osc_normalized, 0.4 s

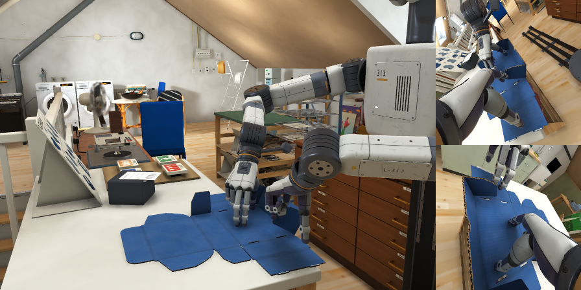R 568 -42 865, 3 1 -100, 66 76 3, 96, tips 15 -10 122, 24 106 124, 6 107 126, -10 40 66, -21 39 60. L 555 153 911, 3 -6 -100, 1 100 -6, 96, tips 15 12 123, 24 -106 124, 6 -106 125, -10 -40 66, -21 -39 60. Base. Camera 969 810 1264, -34 -91 -22, -93 36 -3

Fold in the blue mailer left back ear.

[0.000, 0.000, 0.000, 0.000, 0.000, 0.000, -1.00, 0.000, 0.000, 0.000, 0.000, 0.000, 0.000, 0.000, 0.000, 0.000, 0.000, 0.000, 0.000, 0.000, 0.000, 0.000, 0.334, -0.114, 0.126, -0.571, -0.170, 0.117, -1.00, 0.000, 0.000, 0.000, 0.000, 0.000, 0.000, 0.000, 0.000, 0.000, 0.000, 0.000, 0.000, 0.000, 0.000, 0.000, 0.000, 0.000, 0.000]
